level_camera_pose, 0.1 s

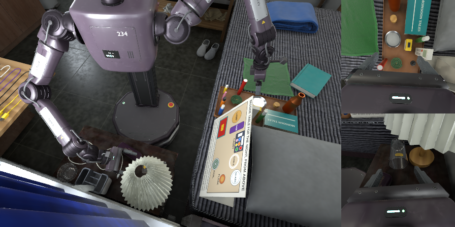R -206 903 248, 83 56 -6, -7 0 -100, 90. L 446 721 607, 28 96 -9, -31 0 -95, 110. Base. Camera 973, -1 86 51, 100 1 0
R449726312583556494493500400090 L611680402528596491469500405110 B500500500

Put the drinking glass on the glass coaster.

hold
